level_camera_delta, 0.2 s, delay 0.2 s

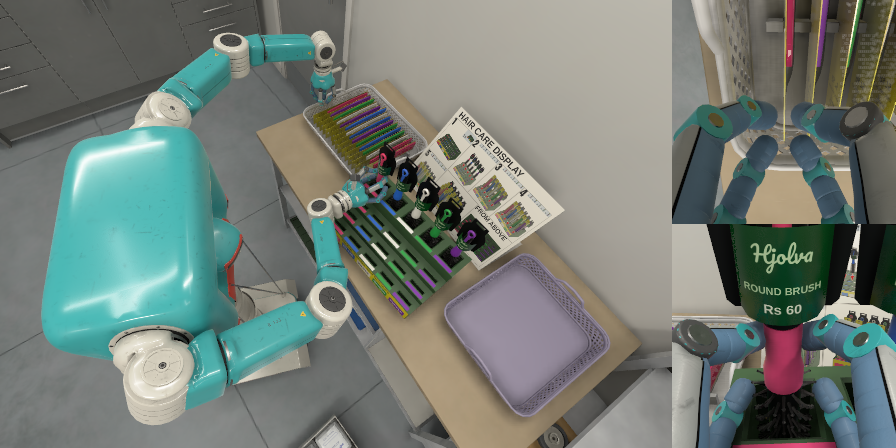R 158 783 564, 80 1 60, 41 72 -56, 42, tips 0 -20 122, 19 0 123, 0 36 122, -36 0 122. L -17 878 984, 1 100 0, 98 -1 -19, 16, tips 0 15 123, 15 0 123, 0 -15 123, -15 0 123. Base. Camera 981, 3 89 46, 100 -4 0

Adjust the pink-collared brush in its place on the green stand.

R506502503497500505484t500511495i484500492m499483495r517500495 L487534490500501501501t500500500i500500499m500500500r500500500 B500500500
